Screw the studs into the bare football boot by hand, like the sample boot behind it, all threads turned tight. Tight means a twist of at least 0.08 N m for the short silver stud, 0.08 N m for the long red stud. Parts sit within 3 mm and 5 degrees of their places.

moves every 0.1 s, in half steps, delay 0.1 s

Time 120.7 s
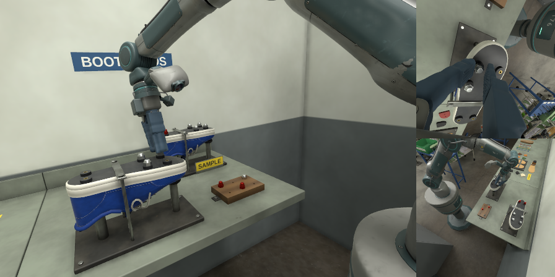C514 R465540386522595476563468429021e527450351

R505510506500428500500
R505510504502456499500
hold
hold
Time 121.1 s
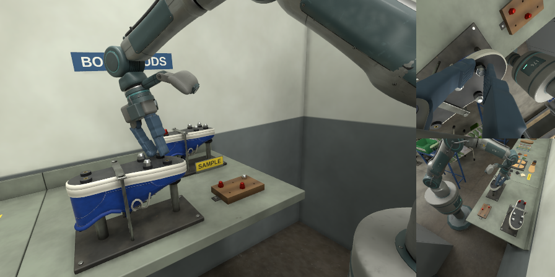C514 R465542387531594488588467465021e523452348

R502496499500500500488
hold
hold
R504498499
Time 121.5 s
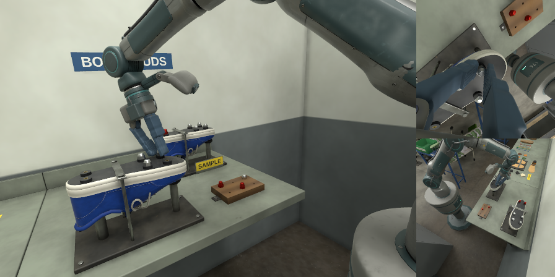C514 R465542387531594489588467465015e523452348

hold
R503498497501530502500
R500498494501576502504
R497498493500608500500
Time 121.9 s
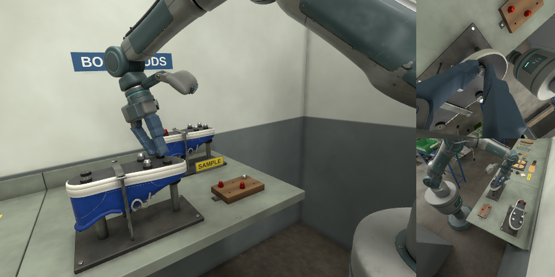C514 R465542387529595485582468453015e523452348

R493498492500618500500
R493498495500620500500
R492498497500620500500
R492498499500620500500
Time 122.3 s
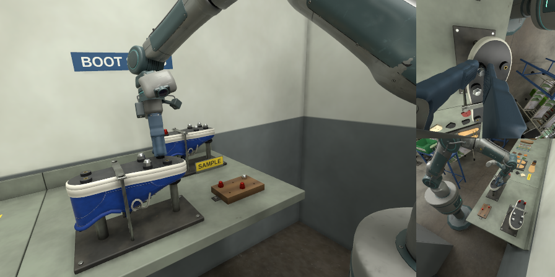C514 R463542385508595469521468408015e528450352

R491498502500620500500
R492498504500620500500
R493498506502620500500
R495498507502618499500
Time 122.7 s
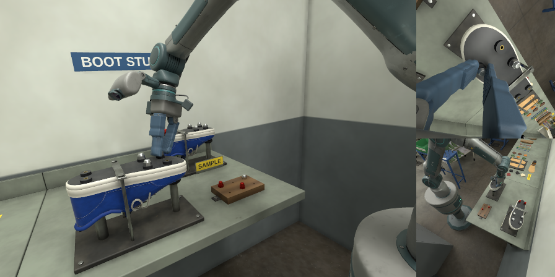C514 R461542386482595474445468423015e538442349

R497498510500618500500
R499498510500614500500
R502498510502606501500
R504498509502598501500
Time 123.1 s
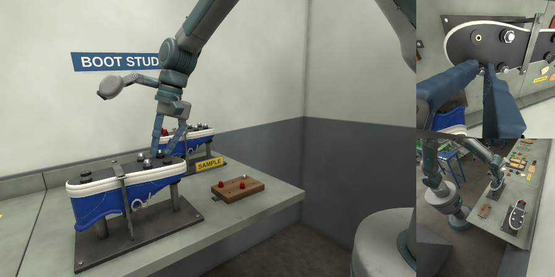C514 R460542387468595496406468488015e545434342

R503498508500594500500
R505498508500590500500
R506498507500588500500
R507498506500588500500
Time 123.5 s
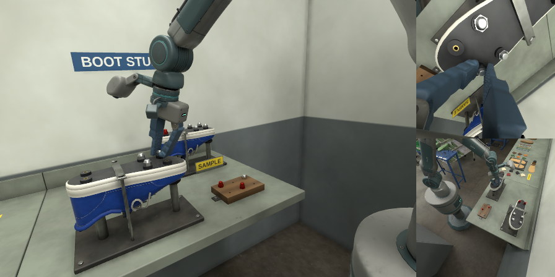C514 R460542389473595518418468548015e546432336

R509498506498588501500
R510498505498582501500
R510498504499576502500
R508498503502562501500
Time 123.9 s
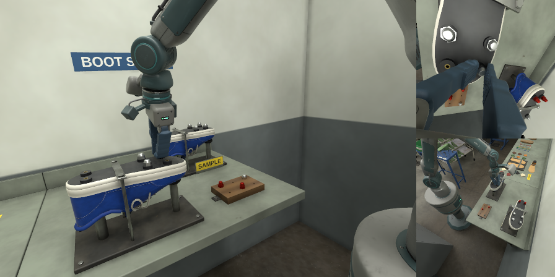C514 R461542390487595530459467585015e543433333

R506498501500548500500
R504498499500530500500
hold
hold
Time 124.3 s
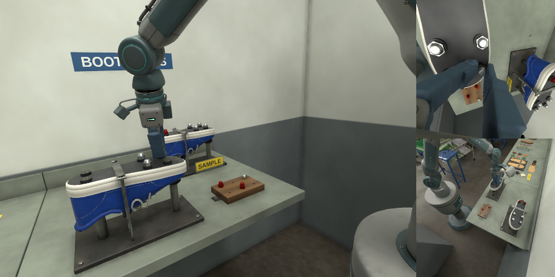C514 R462542391496594533485467593016e539435333

R502500500500502502510
R502500500500502502507
hold
hold
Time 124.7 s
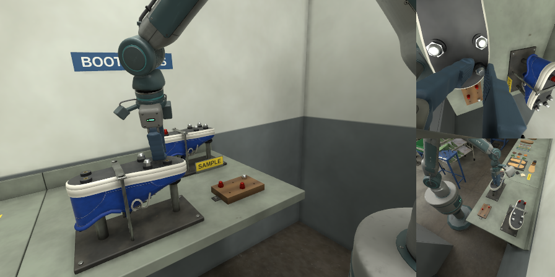C514 R462542391496594533486467593023e539435333

R503496497
R503482497
R502464498
R506442501498482500500
R513432507496460499500
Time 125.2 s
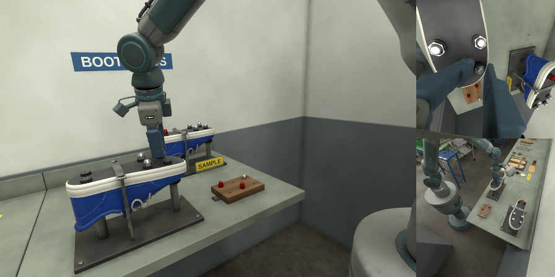C514 R462539391496594533486467593023e540434332

R534438519494436498500
R556454533492422497500
R574480544493416496500
R582508547493414495500
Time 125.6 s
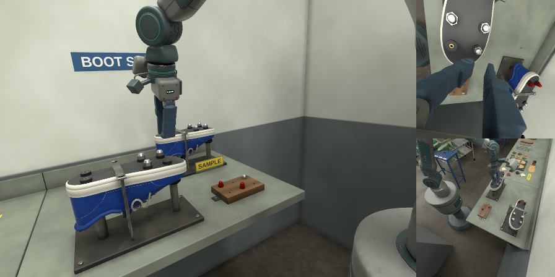C514 R468528394486596526450471582023e551429332

R585530547496414493500
R586544544497412492500
R587552542497410490500
R587562541496406491500
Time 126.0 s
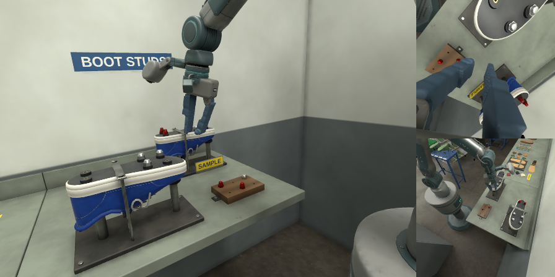C514 R484533404479597510411476539023e559428337

R589568542498402490500
R590574542502402490500
R590576541503402490500
R585576538505400491500
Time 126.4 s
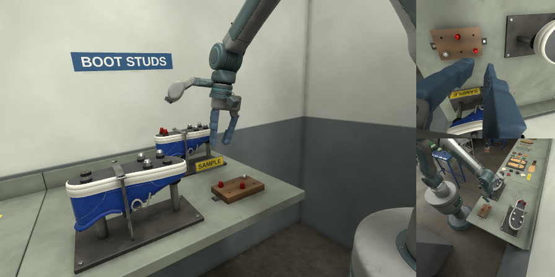C514 R502547413483599496405483474023e559432350

R581574536506402492500
R569566528508406493500
R555558523507416493500
R537546516505442497500
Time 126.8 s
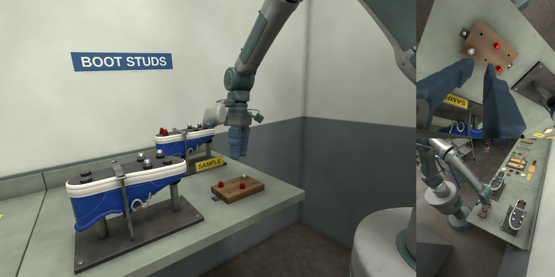C514 R518562420493599491442489419023e558439361

R523536511503470496500
R512520504
R504506501502498499500
hold
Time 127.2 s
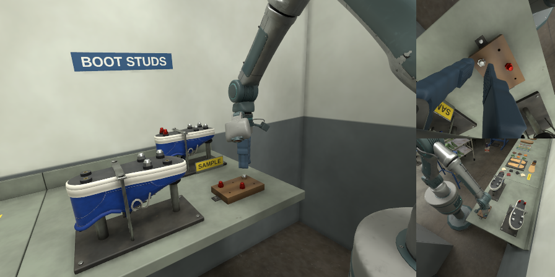C514 R524570423498600491467491406023e558442366

hold
hold
hold
R497496497
R496496495
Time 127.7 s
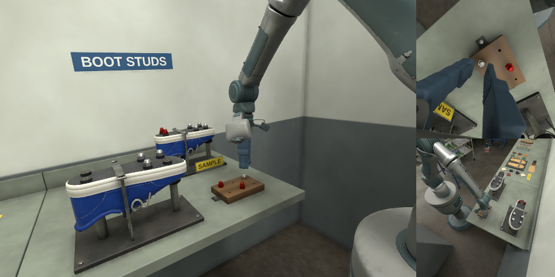C514 R524570423497600492467492406023e558442366

hold
hold
hold
R498522494500502500500
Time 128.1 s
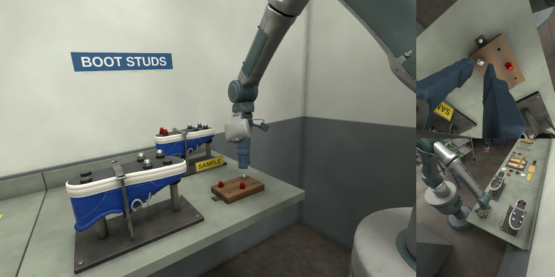C514 R524570423497600492467492406023e558442366

R496546489
R497550491500502500500
R501534496
R502520499
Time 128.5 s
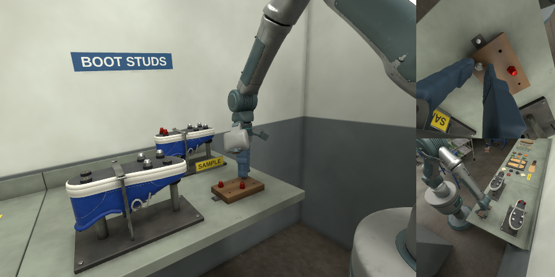C514 R523578422497600492466491406023e555445369

R503516501
hold
hold
R502498499
R502496499
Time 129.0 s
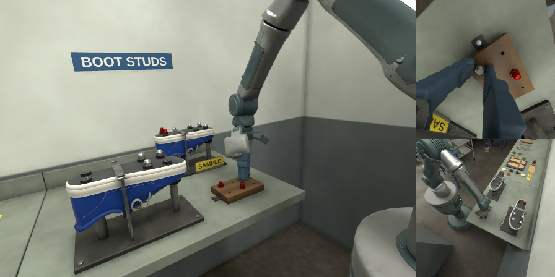C514 R523581422497600492466491406023e555447371

R503498501
R502502499
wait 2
R499502498500500500487
hold
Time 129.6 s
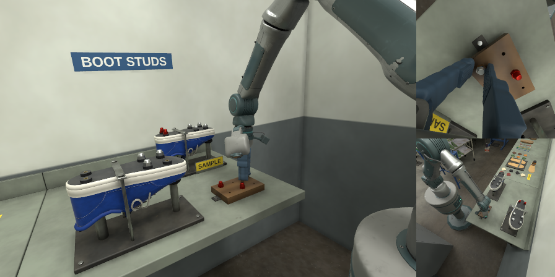C514 R523581422497600492466491406023e555447371

hold
hold
hold
hold
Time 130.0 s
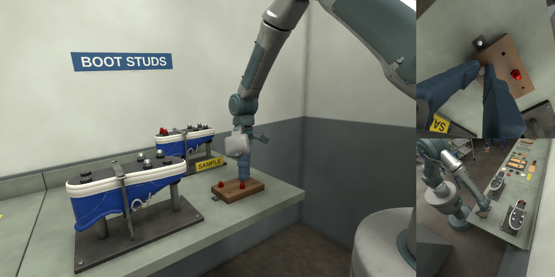C514 R523581422497600492466491406013e555447371

R501492497
R501476497
R495452493500488500500
R488434483500464500500
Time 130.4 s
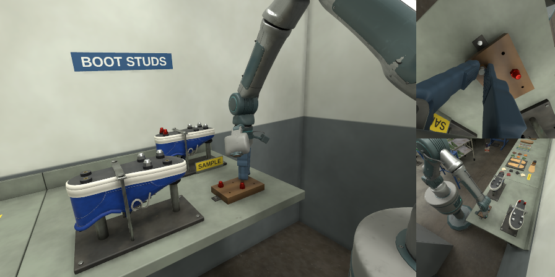C514 R523579422497600492466491406013e555446370

R475422468500436500500
R460414454500412498500
R448408445500398498500
R440408440500392500500
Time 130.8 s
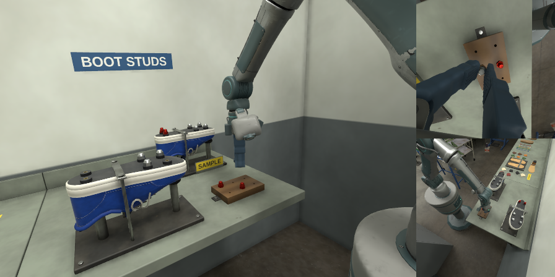C514 R519565417501600492506492401013e556439361

R438410438498392499500
R435414437498394499500
R431418435498394499500
R427422434500394500500
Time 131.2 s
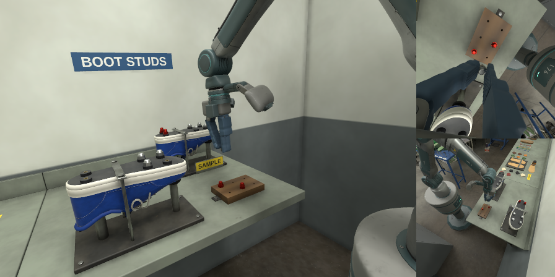C514 R506547405507600494573491432013e554433347

R422424433498394501500
R420430431498394501500
R418438430498392500500
R416448431500392500500
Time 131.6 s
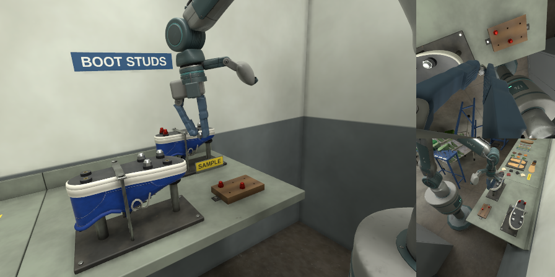C514 R490531391510599501599490501013e552430337

R423466435500396502500
R431492445499402502500
R450514460499424502500
R472530478499454501500
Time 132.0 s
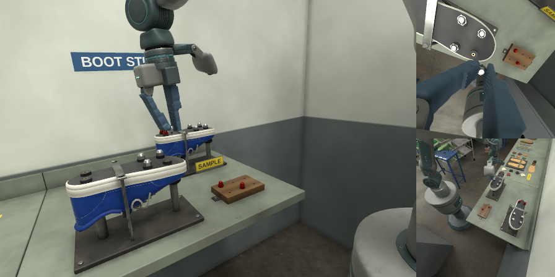C514 R474525378508599507572489568013e548430331

R490530490500482503500
R501516497499494503500
hold
hold
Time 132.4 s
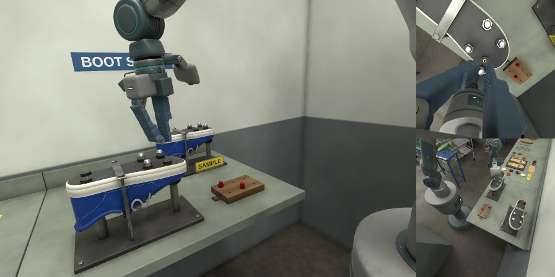C514 R470530375506599508556490582013e545431330

R503496501500502500500
hold
R503498501
hold
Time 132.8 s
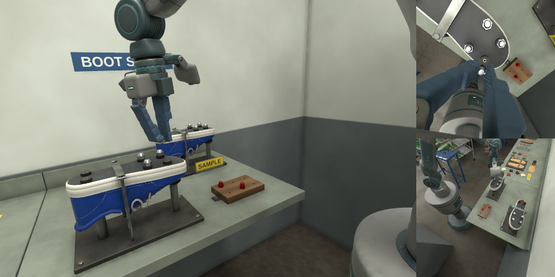C514 R470530375506599508556490582013e545431330

hold
R506498501
R507498503
hold
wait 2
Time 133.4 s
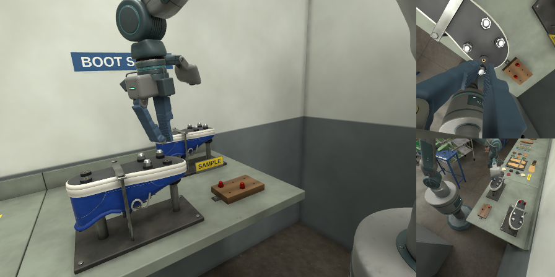C514 R470530376506599508556490582013e545431331

R506520506502500499500
R509540513
R508546512
R503534505
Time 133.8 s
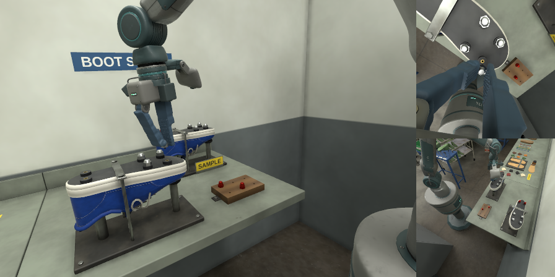C514 R471534377507599509556489582013e544432332

R504522499
R503514498
R502510499
R502510499
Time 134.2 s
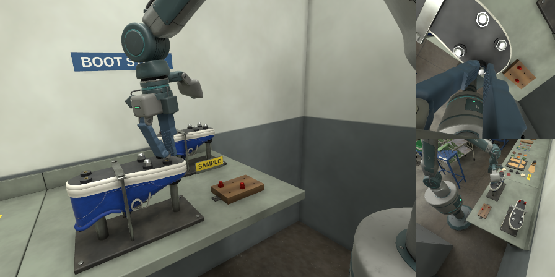C514 R471540378506599509556489582013e542433333

hold
hold
R506502498502548496500
R508500495506598494500
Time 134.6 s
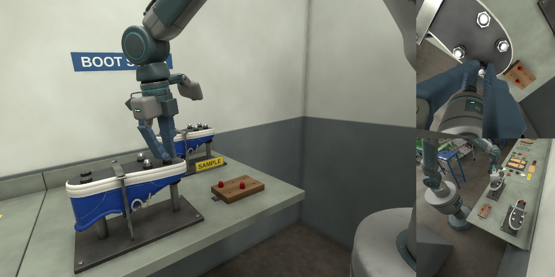C514 R471541378506599509556489582012e542433333

R506500492505626493500
R505502491503628497500
R504502491500628500500
R502502492500628500500
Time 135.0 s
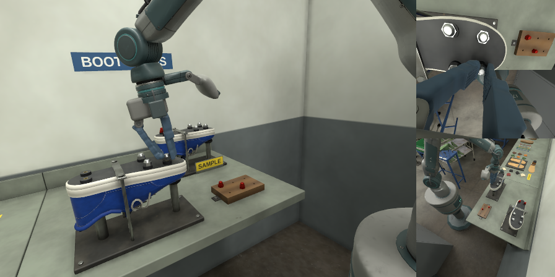C514 R472541376514599504597485520012e538436335

R500502492500628500500
R499502494500626500500
R497502495500626500500
R496502498500628500500
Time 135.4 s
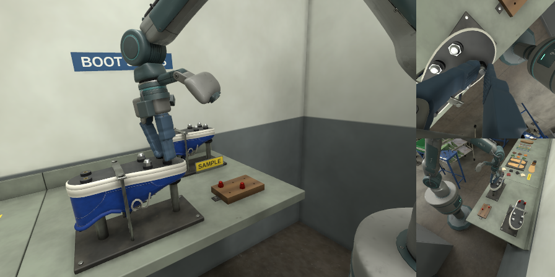C514 R471541374511599492576486437012e538437337

R496502499500628500500
R496502500499628502500
R495502503500628502500
R496502504500628500500
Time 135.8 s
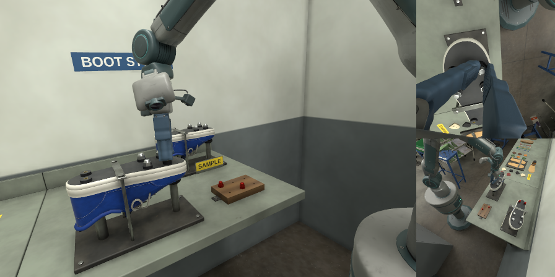C514 R469541374500599486499486401012e541435338

R497502507500626500500
R499502507500626500500
R502502509500626500500
R502502510500626500500
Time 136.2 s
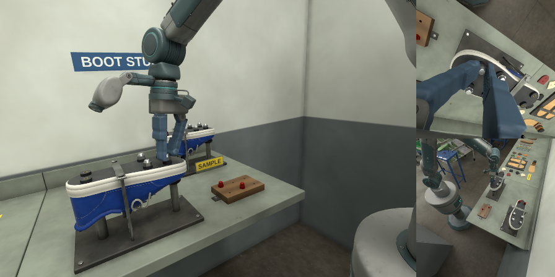C514 R468541375489599492422486439012e545432336

R504502509502626501500
R506502508502624500500
R510502508500622500500
R509502506500620500500
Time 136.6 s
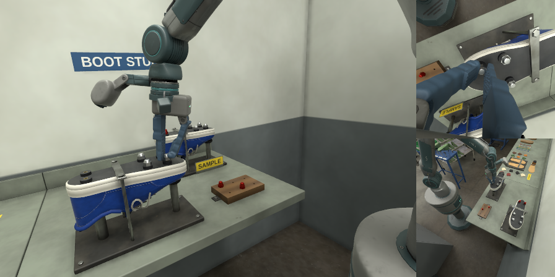C514 R467541376486599504403486521012e547431333

R511502506500620500500
R512502504500620500500
R513502501500622500500
R513502501500624500500
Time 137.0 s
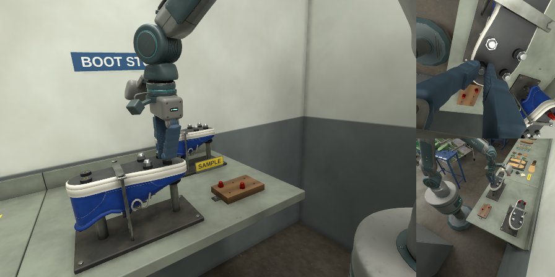C514 R469541378493599513452486586012e546431331

R511502499500592500500
R508502499500544498500
hold
hold
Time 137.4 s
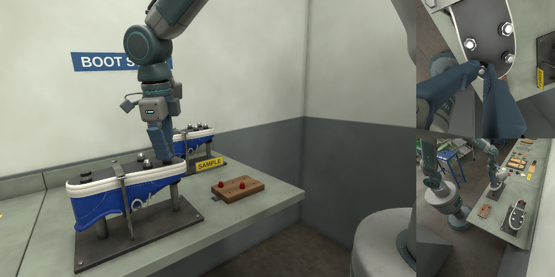C514 R470541378502599515512485598012e543432331

R504502500500500500508
hold
hold
hold
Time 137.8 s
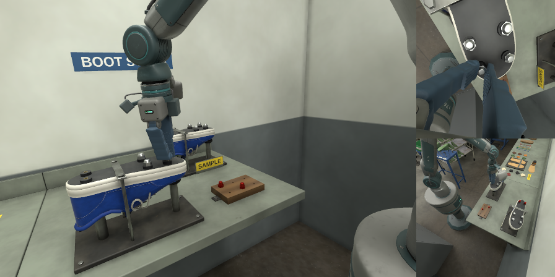C514 R470541378502599515512485598020e543432331

R502498498
R502492500502486500500
R498486502502466500500
R496484502504432502500
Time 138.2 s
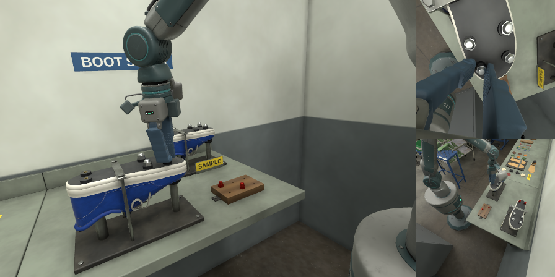C514 R470541378502599515509485598020e543432331

R494486502506402502500
R494490499506384503500
R491494495505382504500
R494498491504386505500
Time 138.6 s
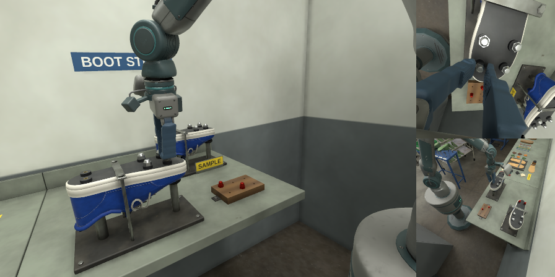C514 R468539378492598516450482585020e548430330

R496496490503392506500
R499496491502396506500
R501496491499396509500
R502498489498394509500
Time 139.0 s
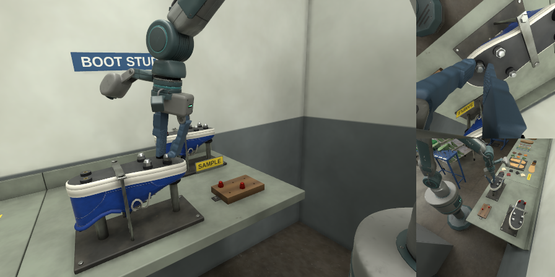C514 R467539377479598507406478525020e551429331

R504498488498390506500
R504498486497384506500
R509498488496380505500
R511498490492376505500
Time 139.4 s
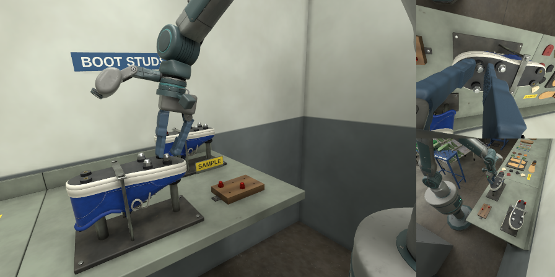C514 R467539374477597488416474452020e550430335

R514498491492376503500
R515500493492374503500
R516498497496374501500
R516498500498374498500
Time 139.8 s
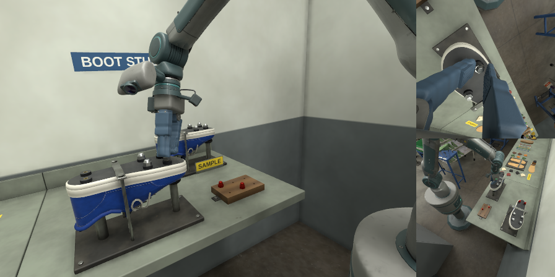C514 R469539373494595469483469406020e542436342

R516498502500376498500
R513500505501376498500
R512498507501374498500
R510496510501374499500
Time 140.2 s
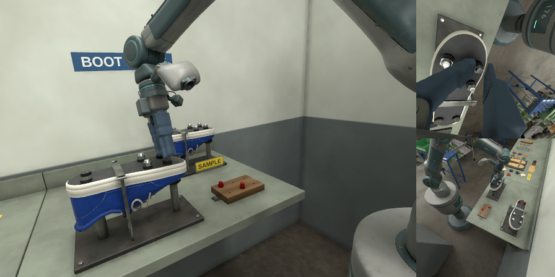C514 R472539374521595476562468428020e533442343

R508500512500374500500
R505502513500376500500
R501506512502394500500
R499510508502424500500
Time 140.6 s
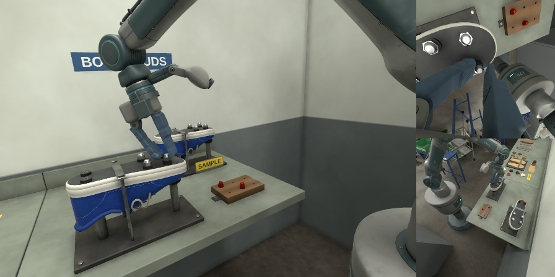C514 R473540376532595501595468503020e530441337

R501510504502456501500
hold
R503498499500496500500
R503496499500500500500
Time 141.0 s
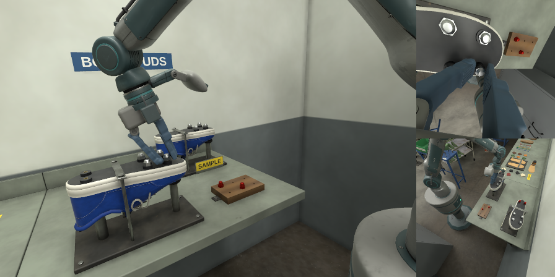C514 R472542377530594513587467538020e531440334

R503498499500500500489
hold
hold
hold
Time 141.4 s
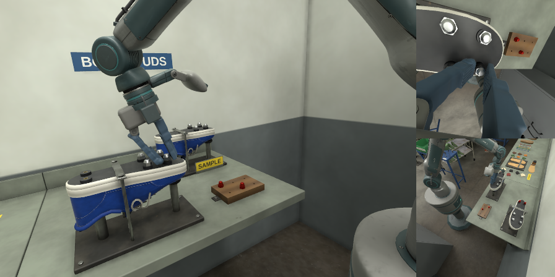C514 R472542377530594513586467538018e531440334

hold
R505496498500532500500
R505496491500580500500
R503496488500614500500
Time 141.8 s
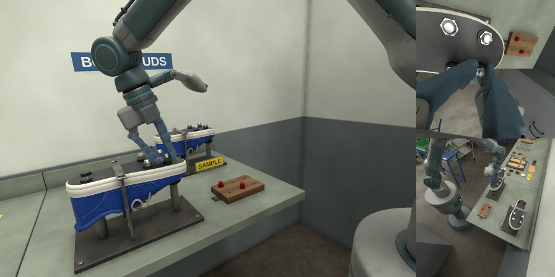C514 R472542377531594511589467532015e531440335

R501496488502626500500
R500496490502628500500
R498496490500628500500
R496496491500626500500
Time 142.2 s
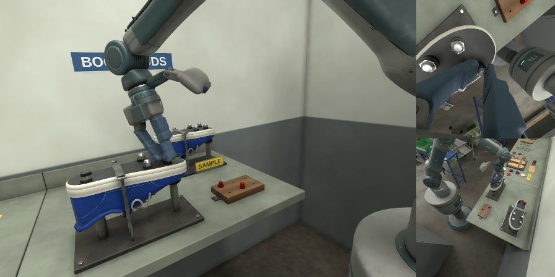C514 R472542375529595485583467454015e530444342

R494496495500626500500
R493496496500626500500
R492496498500626500500
R494496500502626500500
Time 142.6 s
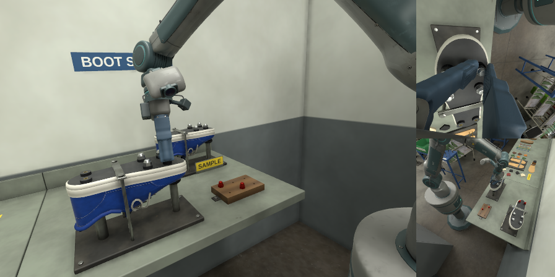C514 R470542373506595468517468407015e536440345

R494496504500628500500
R495496505500626500500
R497496508500626500500
R499496508500622500500
